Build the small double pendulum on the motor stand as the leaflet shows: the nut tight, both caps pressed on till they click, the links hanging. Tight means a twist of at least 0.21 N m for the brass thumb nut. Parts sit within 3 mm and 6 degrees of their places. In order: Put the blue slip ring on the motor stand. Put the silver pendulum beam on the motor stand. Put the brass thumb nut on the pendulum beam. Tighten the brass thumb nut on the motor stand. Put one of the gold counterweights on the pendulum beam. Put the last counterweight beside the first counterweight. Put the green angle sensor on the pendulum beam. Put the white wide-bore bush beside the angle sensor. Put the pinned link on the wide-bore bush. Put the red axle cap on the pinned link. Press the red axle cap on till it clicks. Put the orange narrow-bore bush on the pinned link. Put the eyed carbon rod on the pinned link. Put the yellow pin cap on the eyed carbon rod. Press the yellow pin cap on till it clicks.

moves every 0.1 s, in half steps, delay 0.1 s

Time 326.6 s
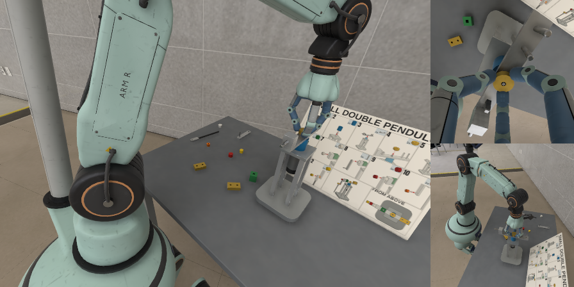C534 R565564365500600500566500425022t500483646i518508646m484510646e483482338

R500498500500524500500i466484475m529481477
R500498500500524500500t500522487i468486478m526482481
R500498500500522500500t500523487i466486477m526480480
R500498500500522500500t500524486i464487476m526479479
R502498500500524500500m526478478
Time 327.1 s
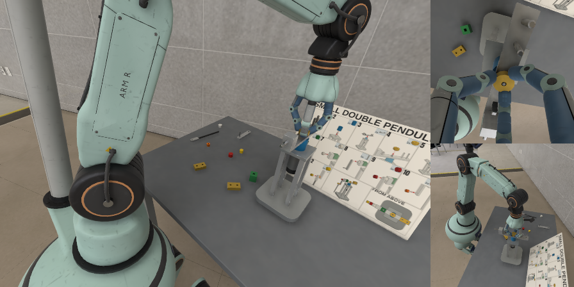C534 R564564365500600500549500413021t500484645i519506646m486512645e484482338

R502498498500524500500i463489475m525477478
R500498498500524500500
R500498498500524500500i462491476m524475479
R502498498500518500500i462492476m522473479
R502498498500512500500t501524486i461494476
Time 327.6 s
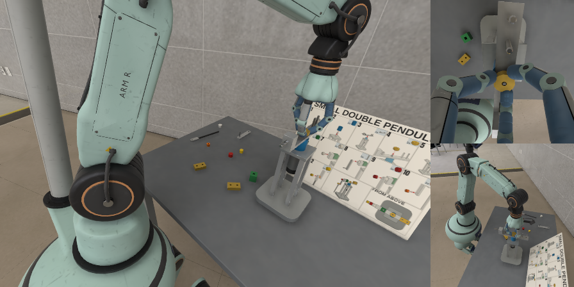C534 R564564365500600500529500404021t500484645i520504646m488514645e483482338

R502498498498508500500i460494475m521471478
R502498498498506500500
R500498498500508500500i461496476m521470478
R496498496500508500500t501524485i463497477m523469477
Rt501524485i463498477m523468476
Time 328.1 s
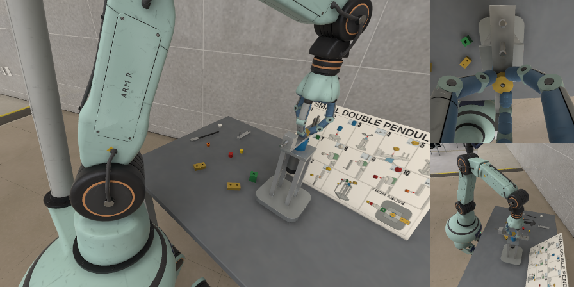C534 R565564366500600500523500403020t500483645i517503645m486514645e484482338

R496498498
Rt501524485i463500477m522467476
hold
R498500500500500500500t501524486i463501478m521466476
Rt501524486m521465476
Rt501524485i464501478m522465475
Rt501524485m522465475
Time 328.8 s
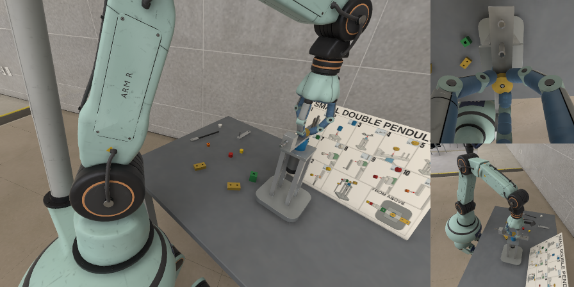C534 R565564366501600500523499403020t500483645i515506645m484514646e484483338

Rt501521488i469494481m525471477
Rt500509496i488497494m512488493
Rt500499500i501499500m501501500
Rt500497500i503501500m498502500
Rt500496500i503502500m496501500
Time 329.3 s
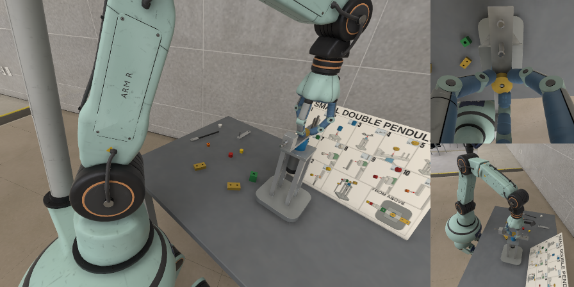C534 R565564365501600499523499403022t500482646i516507646m484514646e484483338

hold
hold
Rm500499500
Rm501500500
hold
Ri499500499
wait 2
R498478498t500498500i502503500m498499500
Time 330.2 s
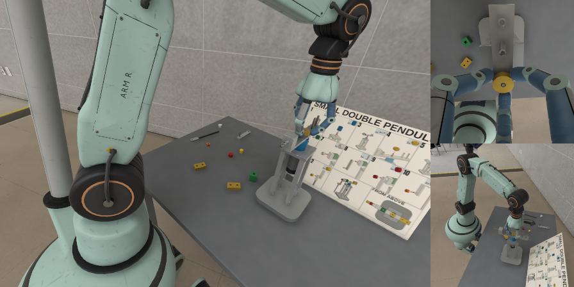C534 R565564366500600500522499403029t500478646i519509645m481515646e484482338

R498460498500494500500t500497501i502504501
R498470498500462500500t500497501i503504501m497499501
R498490500500426500500i502502501m498499501
R500500500500408500500t500498500
R500502500500412500500t500499500m499499500
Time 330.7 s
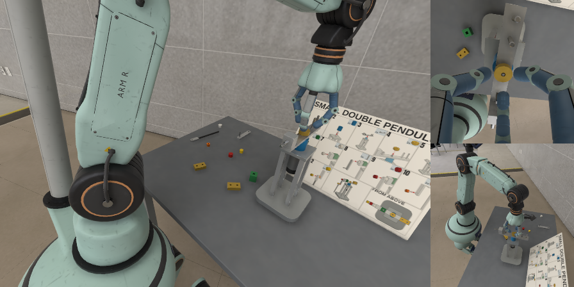C534 R564558365501600500549500413035t500475647i522513646m478514647e482482338

R500506500500446500500
R502510500
R500516500
R500518500
R500514500
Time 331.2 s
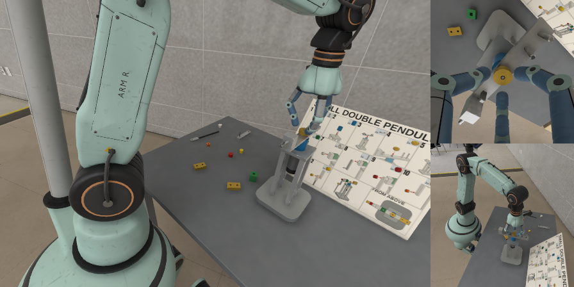C534 R565560365501600500580500441036t500474647i522513646m478513647e483482338

R500510500
hold
R500502500
hold
hold
R500504500t500505500i496498500m505497500
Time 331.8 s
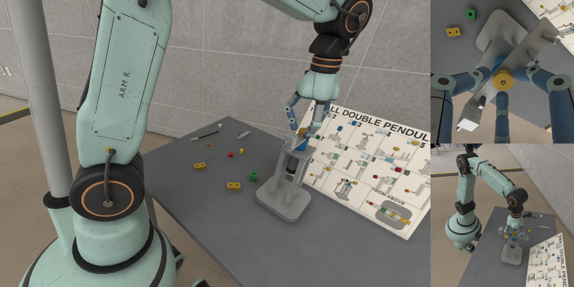C534 R565563365501600500580500440036t500474647i522513646m478513647e483482338

R500506500
Rt500505500i496498500
R500502500500502500500t500505500i496497500m505497500
R500500500500512500500t500505500i496497500m502499500
R500500500500522500500t500503500i501500500m501500500
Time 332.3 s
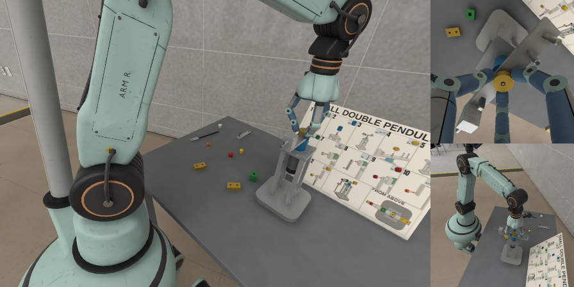C534 R565564365501600500580500440026t500480647i519511647m482510647e483482338

R500502500500526500500t500510495i487493493m513492492
R500502500500528500500t500519489i474487484m525484483
R500500500500526500500t500526483i466482475m533480474
R500500498500524500500t500525485i466484476m531481476
R500498498500522500500i466486476
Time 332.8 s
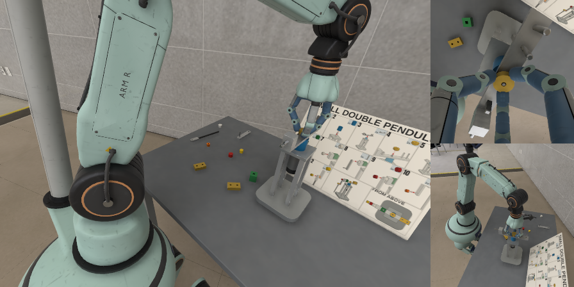C534 R564564365500600500564500423021t500483646i519507646m485510646e483482338

R500498498500522500500i465488477m530480477
R502498498500524500500m529479477
R502498498500524500500i463490476m528478477
R502498498500522500500
R500498498500524500500i462493477m527476477
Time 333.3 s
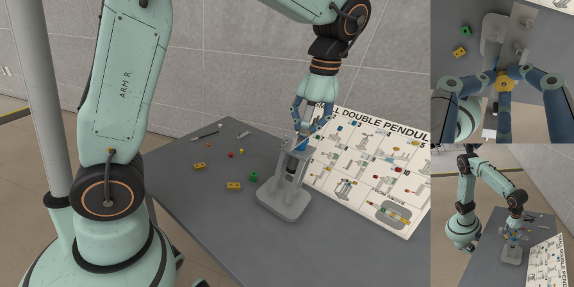C534 R564564365500600500546500411021t500484645i520504645m487512645e484482338

R500498498500524500500
R500498498500522500500i462494477m525474477
R500498498500518500500i461494476m524473477
R500498498500512500500
R500498498500508500500t501524486i461496476m524471477
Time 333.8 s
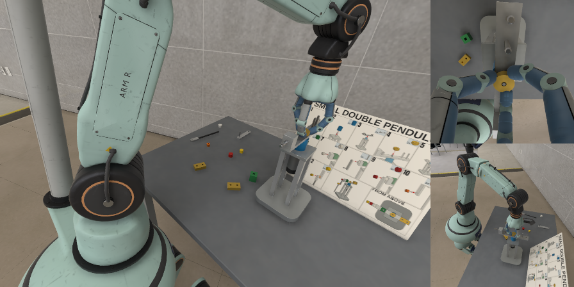C534 R564564365500600500528500404021t500483645i520505646m488514645e484482338

R500498498500506500500t501524486m523470477
R500500500500500500500t501524486i460497476m523469476
hold
hold
Rt501524485i460497475m522468476
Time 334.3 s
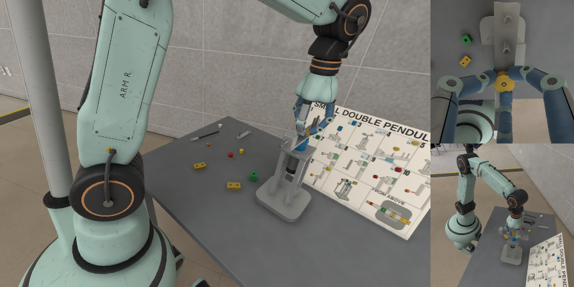C534 R565564365500600500527500404021t500483645i519506646m488513645e484482338

Rt501524485
Rt501519489i466496481m520473481
Rt500508497i488496495m509491495
Rt500499500i502497500m501502500
R498500500t500498500i504499500m499503500
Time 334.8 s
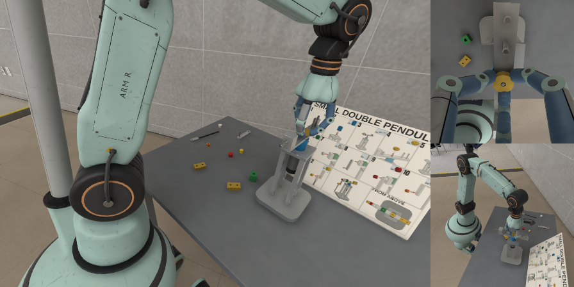C534 R565564365500600500527500404021t500483646i517509646m486512646e484482338

Rt500496500i504501500m496503500
Rt500494500i503503500m493501500
Rt500493500i503504500m493499500
Rt500496500i500503500
R500498500m496498501
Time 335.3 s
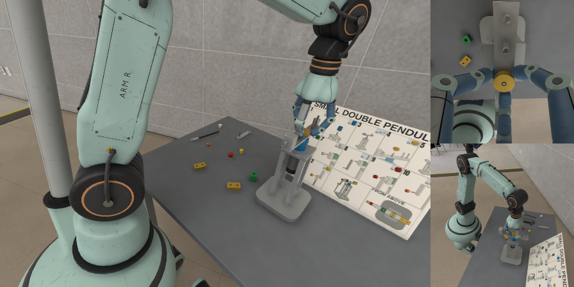C534 R564564365500600500526500403033t500476646i523511646m481515646e484482338

R500478500m496499501
R500456500
R500448500m499500500
R500454500
R500472500
